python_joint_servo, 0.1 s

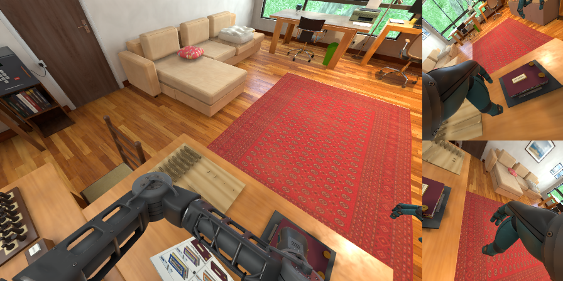R joints 60 62 -59 53 -71 67 115, 601 -542 226, 0 -1 -100, 71 70 -1, 65, tips 15 7 125, 24 87 125, 6 86 125, -10 40 66. L joints 66 3 -85 112 32 -101 86, 366 -147 265, -2 -1 -100, -98 22 1, 43, tips 15 -7 124, 15 -87 125, 7 -44 74, -10 -40 66. Torso joints 455. Base. Camera 233 28 818, 62 24 -75, 36 -93 0
right.servo_j([1.051, 1.082, -1.022, 0.931, -1.239, 1.165, 2.014])
right.gripper.move(0.065)
right.move_thumb(0.015, 0.007, 0.125)
right.move_index(0.024, 0.087, 0.125)
right.move_middle(0.006, 0.086, 0.125)
right.move_ring(-0.010, 0.040, 0.066)
left.servo_j([1.154, 0.051, -1.484, 1.958, 0.558, -1.759, 1.504])
left.gripper.move(0.043)
left.move_thumb(0.015, -0.007, 0.124)
left.move_index(0.015, -0.087, 0.125)
left.move_middle(0.007, -0.044, 0.074)
left.move_ring(-0.010, -0.040, 0.066)
torso.move(0.455)
base.move(0.000, 0.000, 0.000)

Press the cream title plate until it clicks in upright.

finish()
